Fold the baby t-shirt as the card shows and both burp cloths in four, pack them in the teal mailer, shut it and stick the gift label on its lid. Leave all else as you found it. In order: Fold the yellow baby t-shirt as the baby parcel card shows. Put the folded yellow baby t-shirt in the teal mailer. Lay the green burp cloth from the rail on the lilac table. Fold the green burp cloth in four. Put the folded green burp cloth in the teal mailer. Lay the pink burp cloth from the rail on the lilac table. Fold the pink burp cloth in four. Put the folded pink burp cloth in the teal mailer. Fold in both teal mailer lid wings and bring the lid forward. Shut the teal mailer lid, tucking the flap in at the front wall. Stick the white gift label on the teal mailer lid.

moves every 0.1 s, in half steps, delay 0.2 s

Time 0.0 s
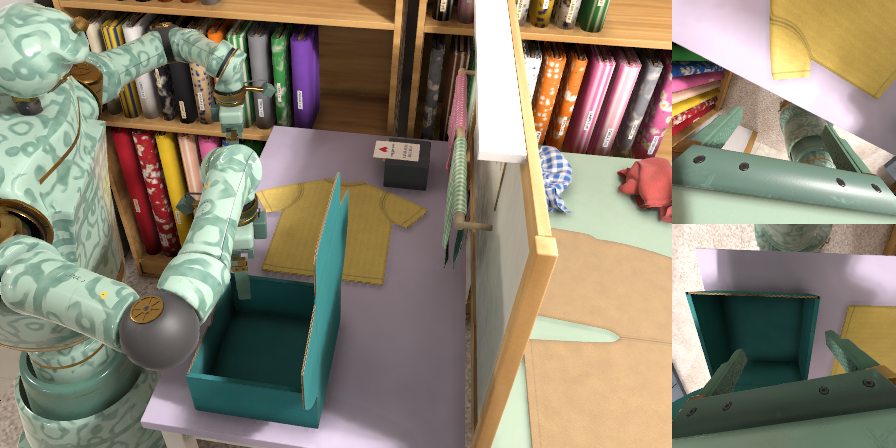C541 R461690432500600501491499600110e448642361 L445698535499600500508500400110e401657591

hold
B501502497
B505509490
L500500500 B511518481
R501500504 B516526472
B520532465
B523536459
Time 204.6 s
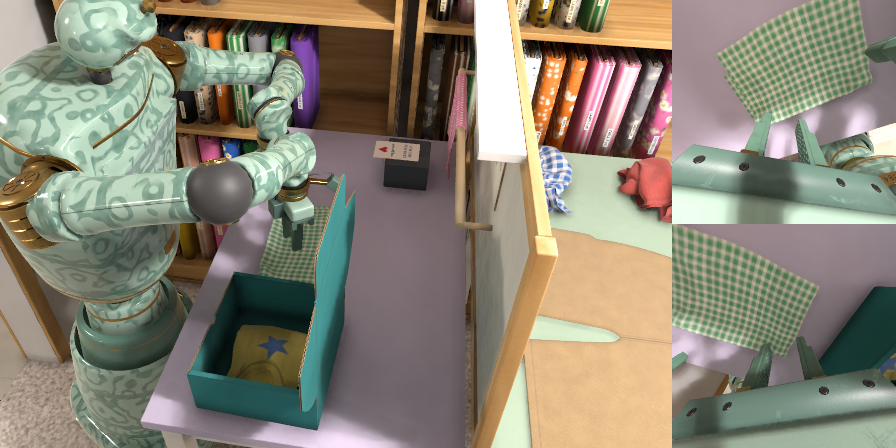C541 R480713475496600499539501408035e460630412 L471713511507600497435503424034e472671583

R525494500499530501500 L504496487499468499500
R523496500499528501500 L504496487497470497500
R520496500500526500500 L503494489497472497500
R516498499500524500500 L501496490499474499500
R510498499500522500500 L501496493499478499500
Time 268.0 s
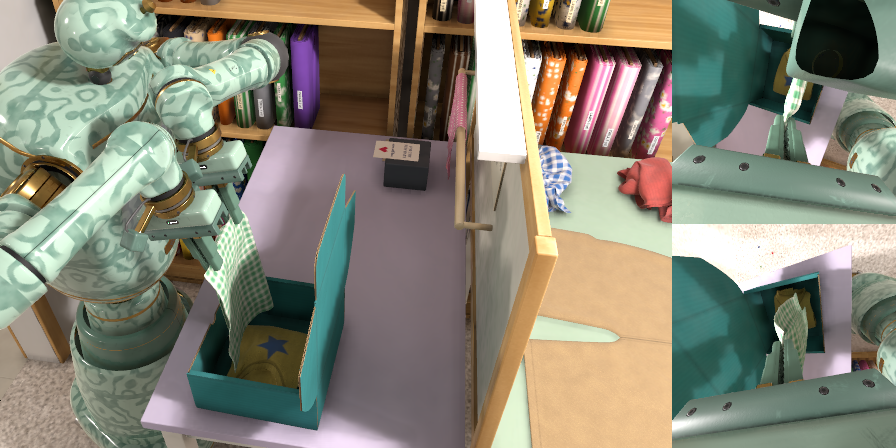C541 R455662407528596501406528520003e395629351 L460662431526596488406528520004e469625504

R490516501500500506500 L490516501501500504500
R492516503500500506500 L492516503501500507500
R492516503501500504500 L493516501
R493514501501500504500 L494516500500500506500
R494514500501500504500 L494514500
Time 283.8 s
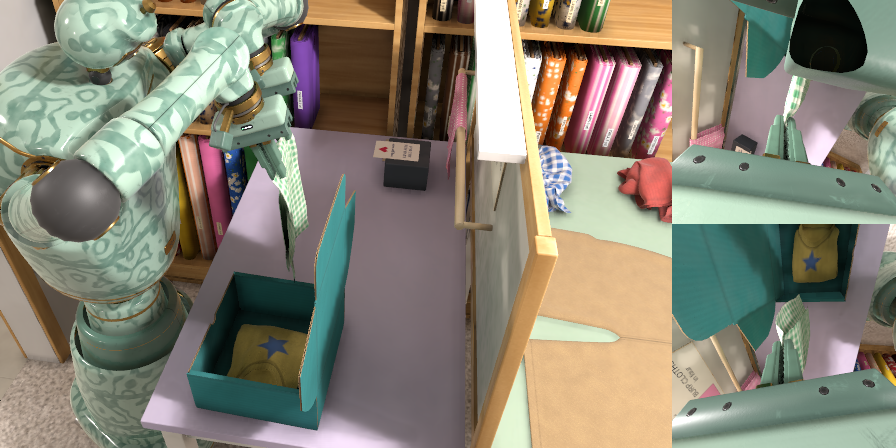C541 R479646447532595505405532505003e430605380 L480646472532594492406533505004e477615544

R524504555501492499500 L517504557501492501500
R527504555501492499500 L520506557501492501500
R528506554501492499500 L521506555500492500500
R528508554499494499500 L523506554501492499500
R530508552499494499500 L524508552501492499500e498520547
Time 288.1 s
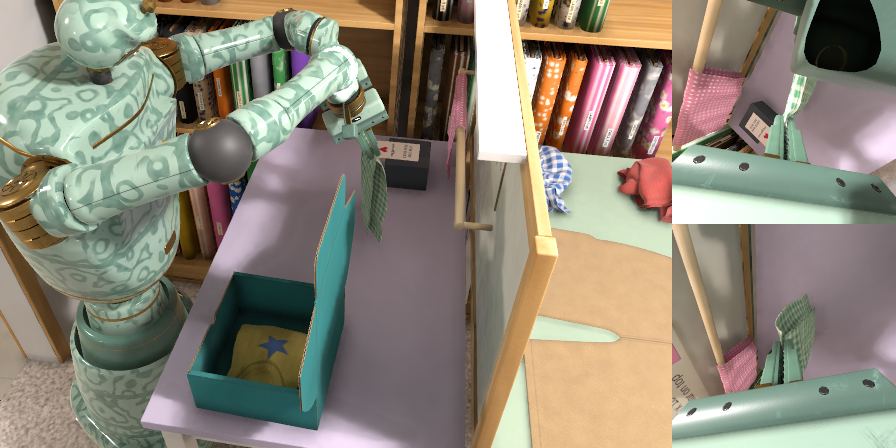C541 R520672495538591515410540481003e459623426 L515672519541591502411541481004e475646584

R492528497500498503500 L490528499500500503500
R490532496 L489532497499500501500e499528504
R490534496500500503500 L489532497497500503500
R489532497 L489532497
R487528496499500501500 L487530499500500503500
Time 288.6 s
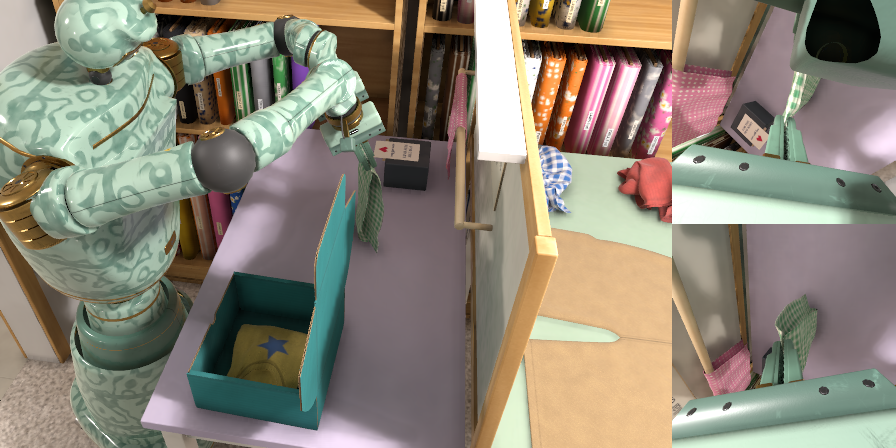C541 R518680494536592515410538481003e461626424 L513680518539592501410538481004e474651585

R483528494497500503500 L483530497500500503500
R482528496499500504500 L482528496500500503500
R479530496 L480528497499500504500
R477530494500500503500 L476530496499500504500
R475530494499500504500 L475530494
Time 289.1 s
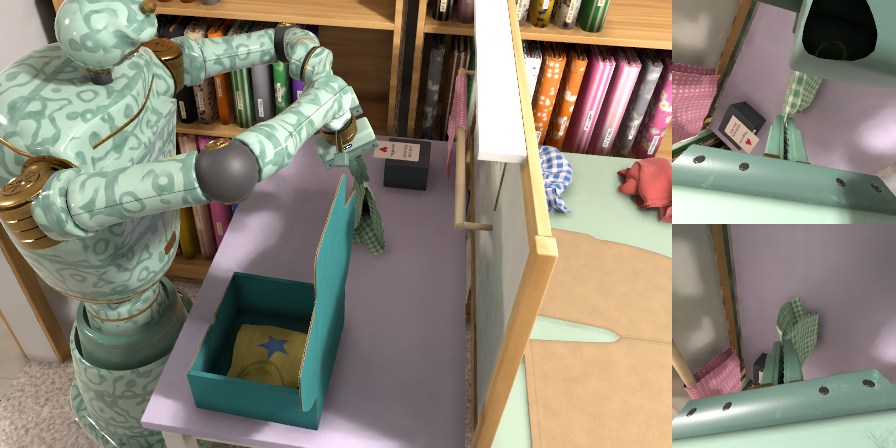C541 R514688494534593514409536480003e461629422 L509688518536593500409536481004e473655586

R473530493499500504500 L473530496500500503500
R472530494499500504500 L473530496500500506500
R472530494 L472530494
R470530493500500503500 L470530493500500503500
R469532494499500504500 L469532494499500504500
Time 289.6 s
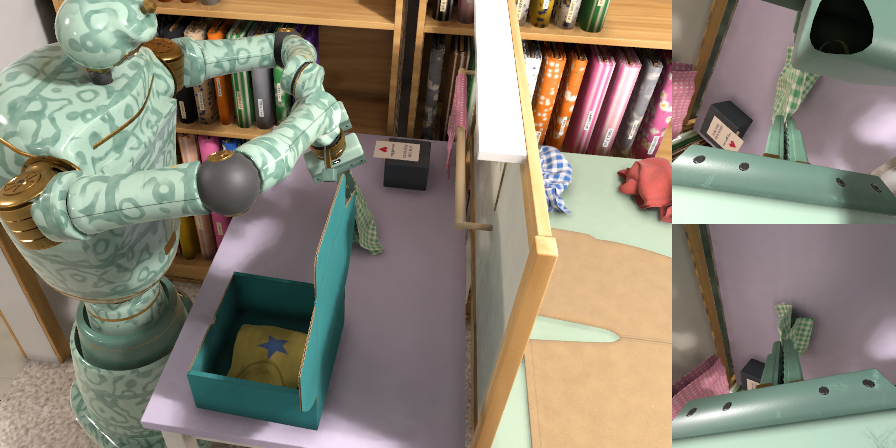C541 R508696492531594514408533480003e462632419 L502696516533594500407533481004e473659586

R469530494499500504500 L470530496
R470530496499500504500 L470530496499500504500e496524499
R472530494499500504500 L472530494
R473530493499500504500 L472530491500500506500
R470530493500500506500 L472530494500500506500
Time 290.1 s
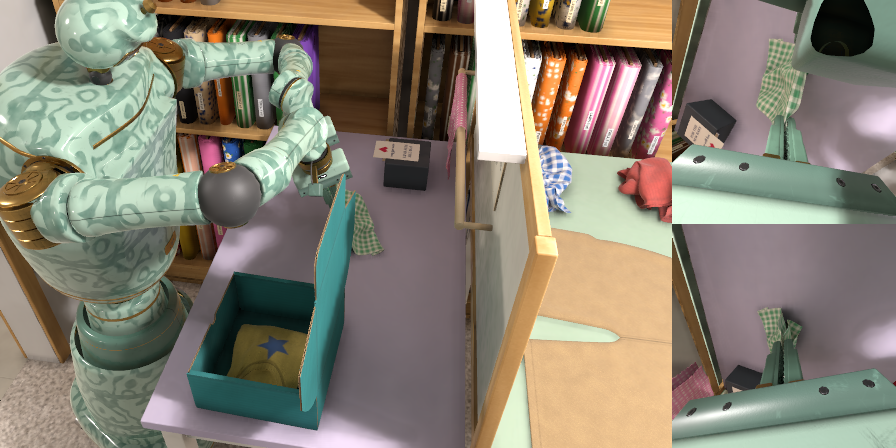C541 R500704491527595513407530480003e462636416 L495704515531595499407530480004e472664587

R470530493500500506500 L472530494500500506500
R470532493499500504500 L472532494499498504500
R472532494497500506500 L470534493497500506500
R470532496499500507500e500508497 L470532493497500506500
R469532494499500507500 L469532494500500506500
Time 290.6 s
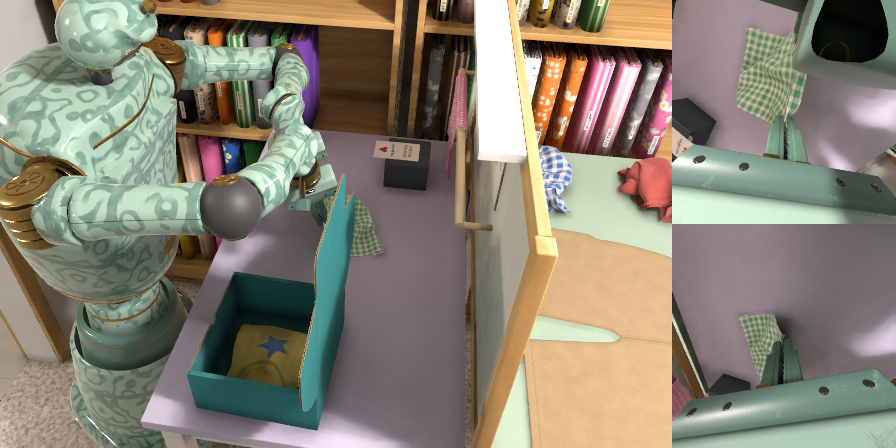C541 R493712489523597512405525480003e463640415 L488712513526597498405525480004e471669586

R467532493 L469530494500500506500
R470530493499500504500 L470530493499500507500
R470528493499500507500 L472528494499500507500
R472526494499500507500 L472526494499500504500
R472524494499500507500 L472526494499500504500
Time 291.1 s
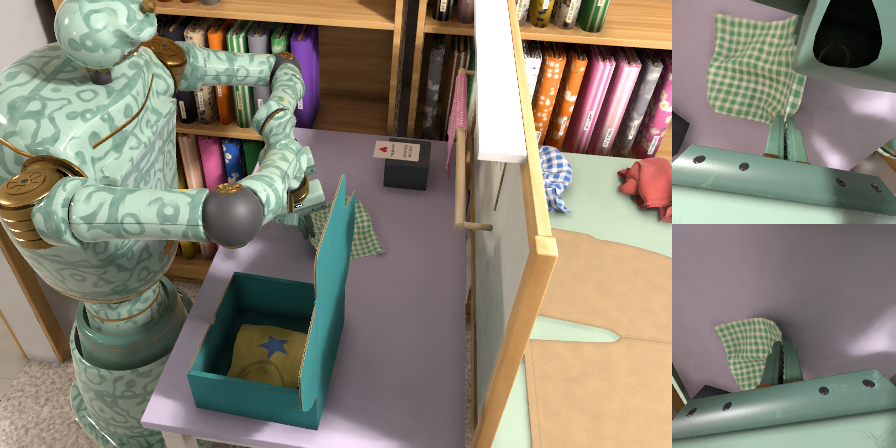C541 R485721487518598511404520480003e463643414 L480721512521598497404520480004e469674585

R472522494 L472522494499500507500
R472520494499500504500 L473520496499500507500
R472518494500498506500 L473518496500500506500
R475514494499500507500 L472516494499500504500
R473514493 L473514493499500504500
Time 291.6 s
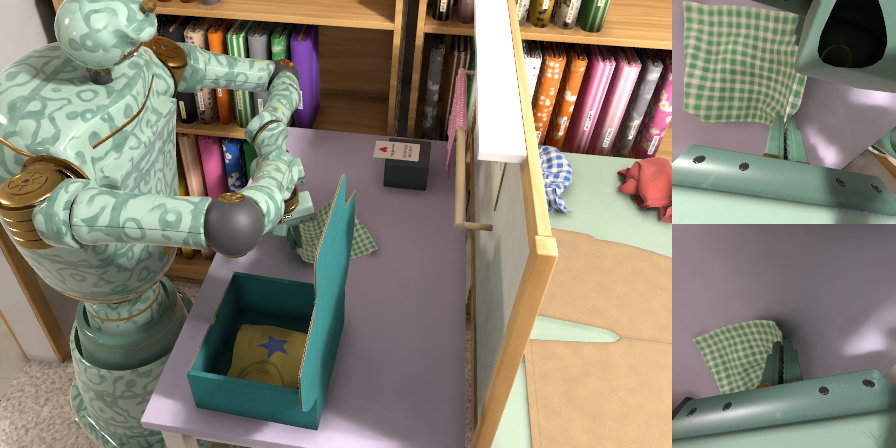C541 R478726486513599510403515479003e463647413 L473726510516599496403515480004e468678584

R472514494499500504500 L472514494499500507500
R470514493500500506500 L472514494499500507500e493520493
R470514493499500507500 L470514493
R472514494497500506500 L472512494499500504500
R472512494497500506500 L472512494500500506500
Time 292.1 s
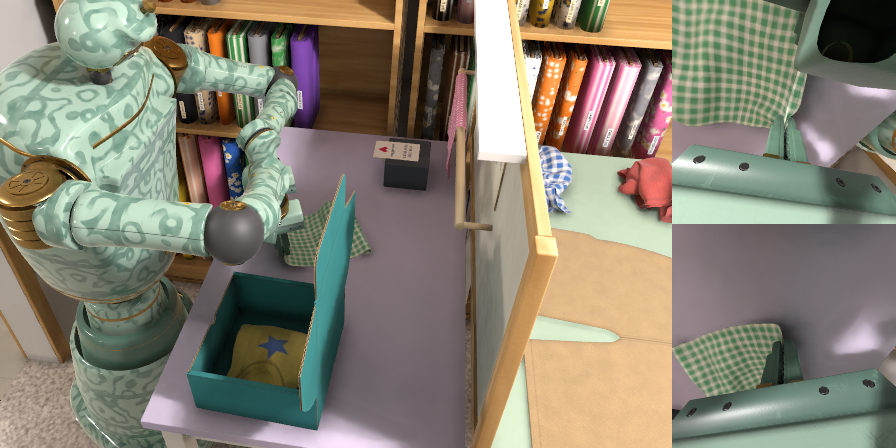C541 R471730484509599509403510479003e463650411 L466730509512599495403510479004e467682583

R473510496500500506500 L475510494499500507500
R477508494500500506500 L477510494
R482508496499500504500 L480508497499500504500
R483506497499500504500 L483506497499500504500
R487504499 L487504499499500504500
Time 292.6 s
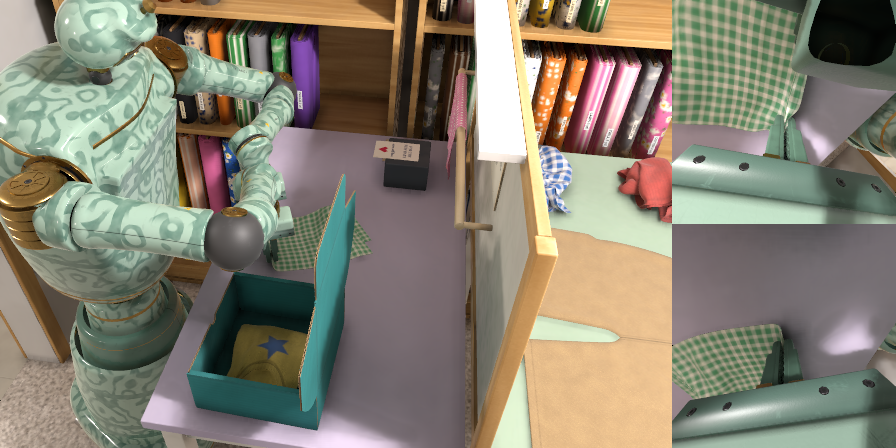C541 R465733483504600508402506479003e463652411 L460733507507600494402506479004e466685582

R492502497500500503500 L492502497500500503500
L496500499500500503500
hold
hold
hold
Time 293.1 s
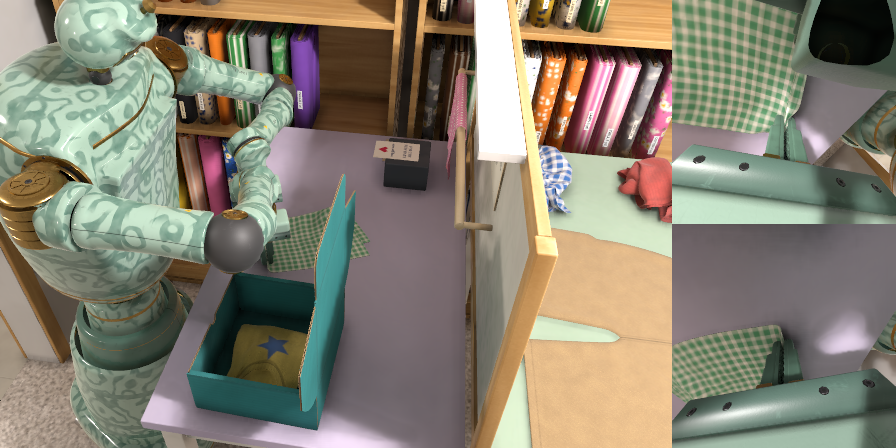C541 R463734483502600508402504479003e462652411 L458734507505600494402503479004e466685582

R497498500497500500506
R494498500497500500513
R490498499496500501500
R489498497496500501508
R490498499
R490498499497500503508
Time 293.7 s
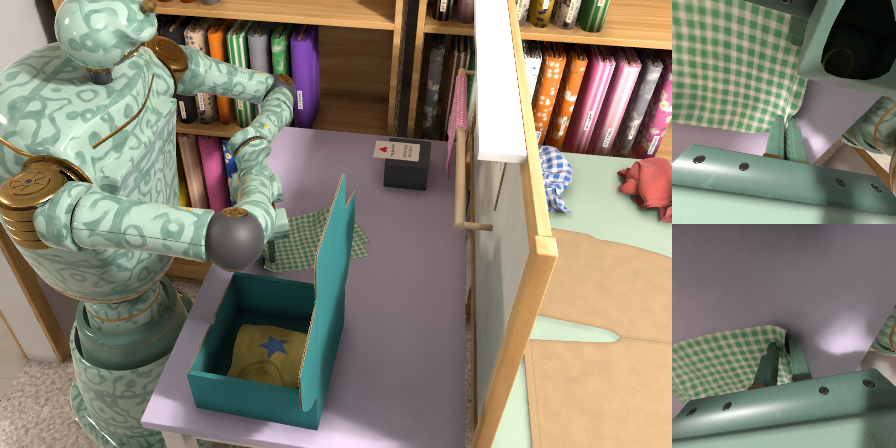C541 R462734482501600506402502479024e463652412 L458734507505600494402503479004e466685582

R489498497496500501500
R490498499496500501508
R490498499
R493498499499500501500
R496498499497500500500
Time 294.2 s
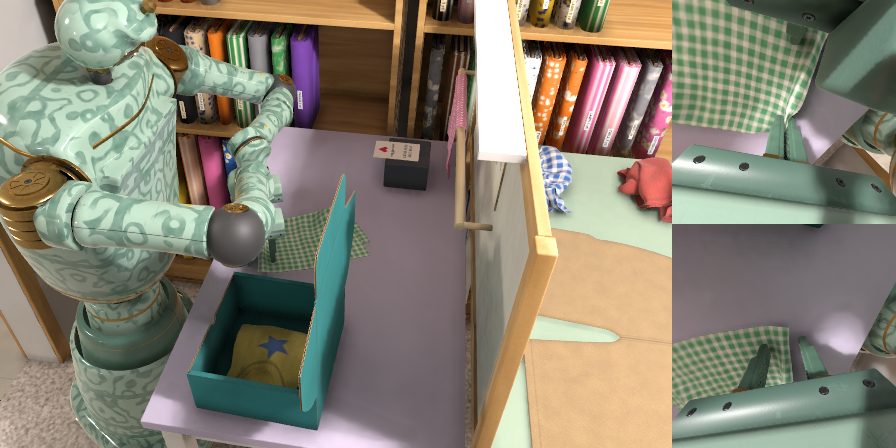C541 R460733482500600503402500479040e463651413 L458734507505600494402503479004e466685582

hold
hold
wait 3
R500496500
R500490500500500500504
R501482501
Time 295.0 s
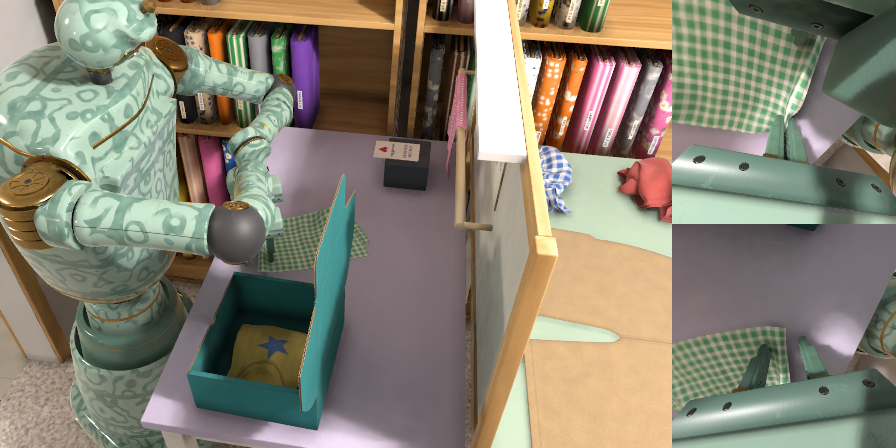C541 R459733482500600501402500479040e463651414 L458734507505600494402503479004e466685582

R504480501500500500503
R506482500
R507486501
R513492504
R520496506500500500504
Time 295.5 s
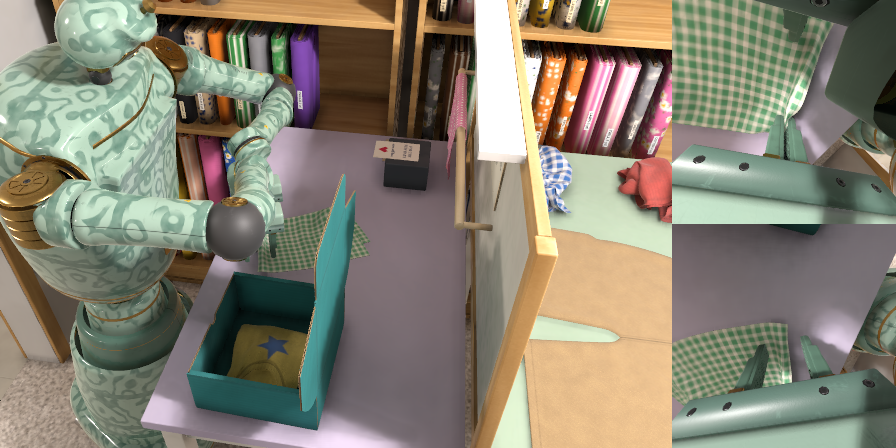C541 R460729482500600501402500479046e463648413 L458734507505600494402503479004e466685582

R527500507
R530500507
R528502509500500500500
R523502509
R514508506
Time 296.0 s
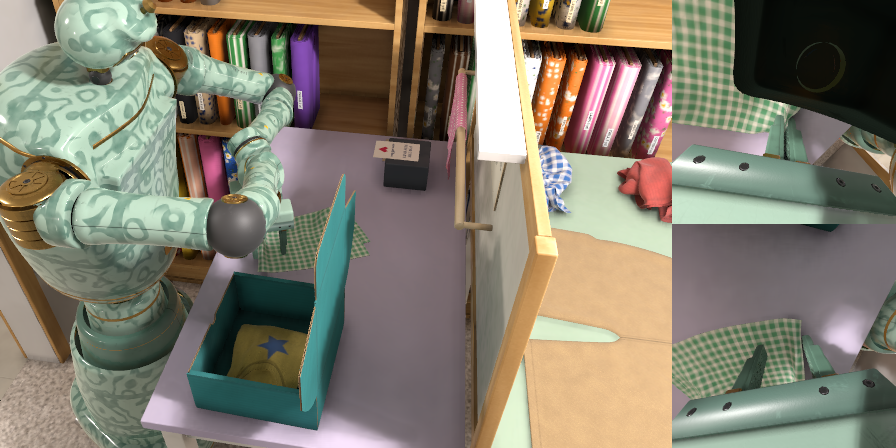C541 R466729483500600501402500479050e463648415 L458734507505600494402503479004e466685582

R508514503500500500503
R506518500e500504506
R503516500
hold
hold
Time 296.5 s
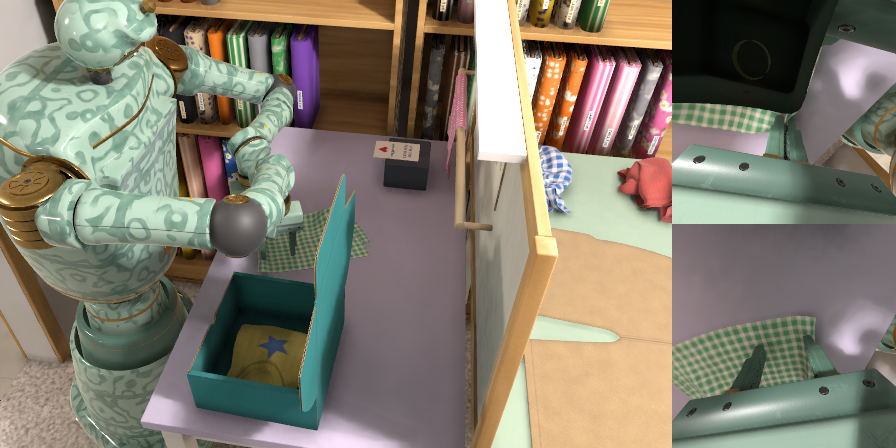C541 R470732485499600501402499479053e463650417 L458734507505600494402503479004e466685582

R500500500
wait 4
R499502499
R499504499
R499506501
R499504501
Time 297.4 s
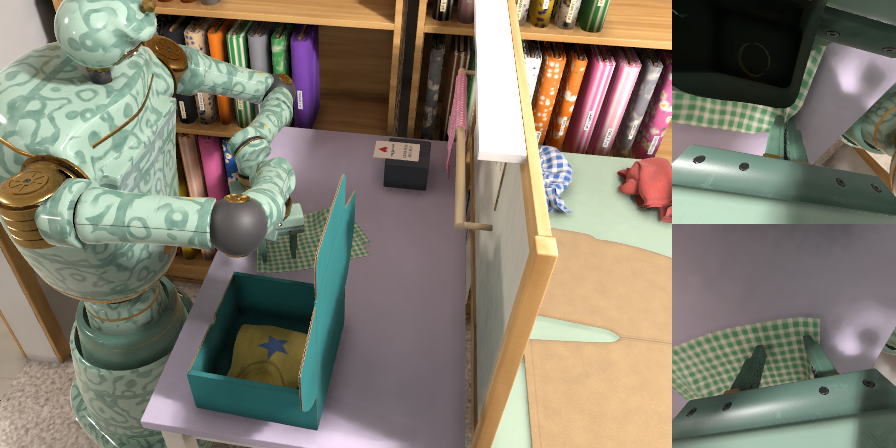C541 R470733484499600501402499479053e463650417 L458734507505600494402503479004e465685582

R500504500
R499504499
R499504499
R500504500500500500494
R503506500
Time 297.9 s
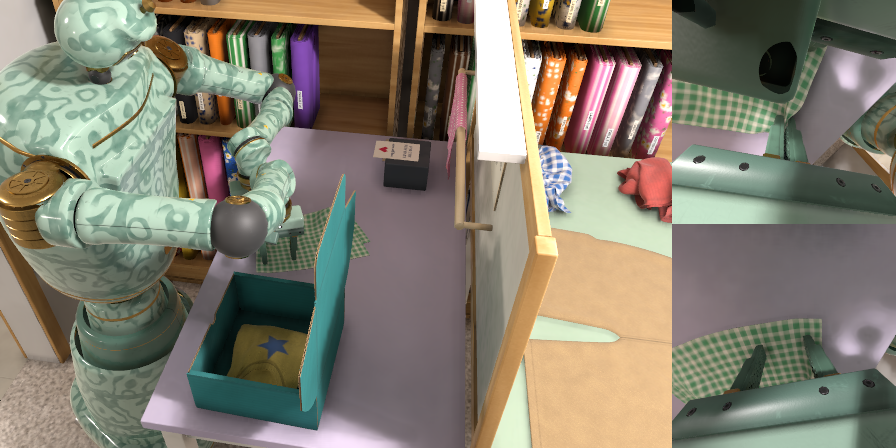C541 R469735485499600501402499479053e463651417 L458734507505600494402503479004e465685582

R504506501500500500490
R504504501
R506504500499500499494
R507504501
R507504501500500500495
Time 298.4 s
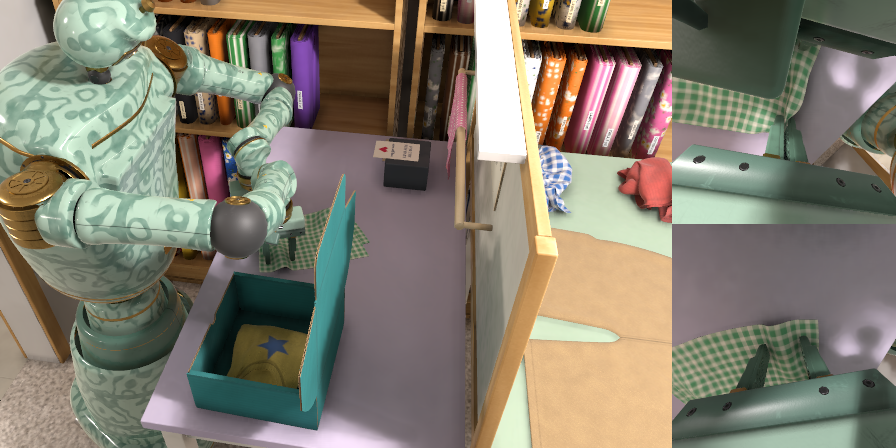C541 R470735485499600501402499479037e464652418 L458734507505600494402503479004e465685582

R506504500
R506504500501500499495
R506504500
R506504500499500499495
R508504500
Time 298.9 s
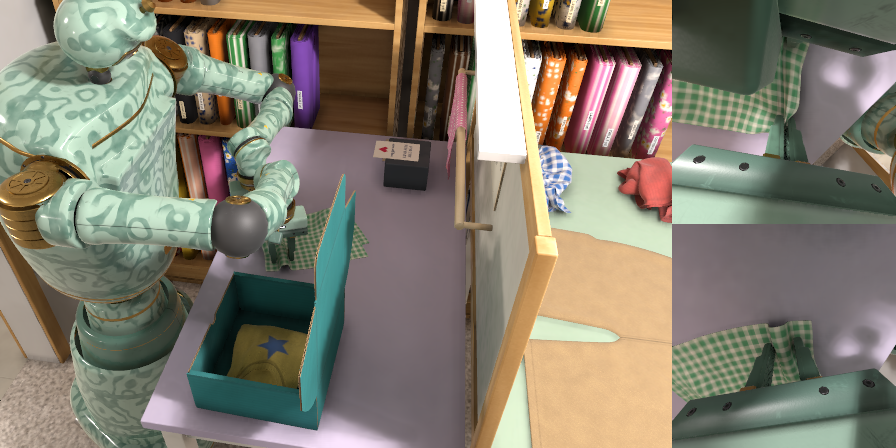C541 R472735485499600502402500479028e464652418 L458734507505600494402503479004e465685582

hold
hold
hold
hold
R501504499500500500506
R497504497
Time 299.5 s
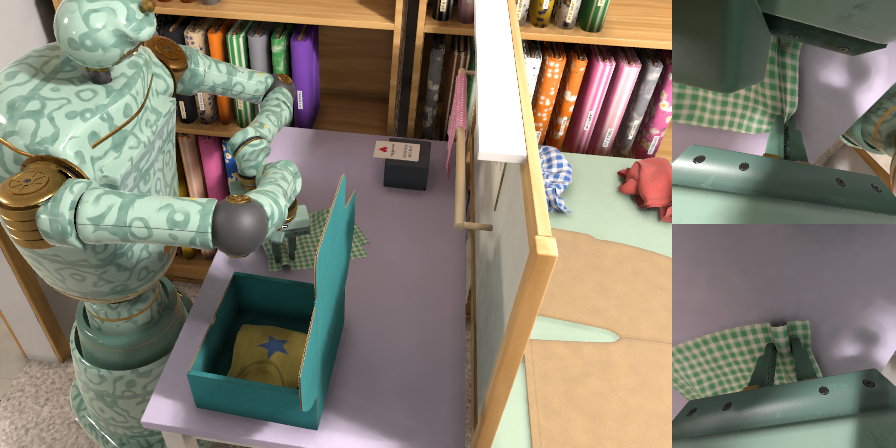C541 R473735486499600501402500479023e464652419 L458734507505600494402503479004e465685582

R494504497500500500511
R492502497
R493502496499502499506
R493502496
R493504499500500500505
